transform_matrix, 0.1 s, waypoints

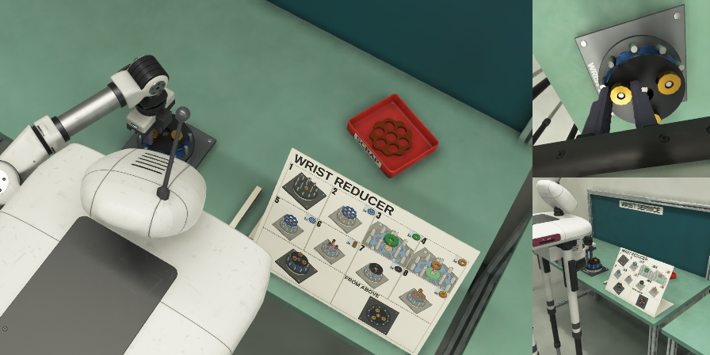R 514 237 99, 0 0 -100, 100 -5 0, 24. Base. Camera -302 -385 1791, 44 18 -88, 50 -86 7
matrix: 0.050 0.999 0.001 0.514 0.999 -0.050 -0.001 0.237 -0.001 0.001 -1.000 0.099; gripper: 0.024
base: 0.000 0.000 0.000

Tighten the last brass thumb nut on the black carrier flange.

matrix: 0.689 0.725 0.001 0.515 0.725 -0.689 -0.001 0.238 0.000 0.001 -1.000 0.100; gripper: 0.000
base: 0.001 0.000 0.000
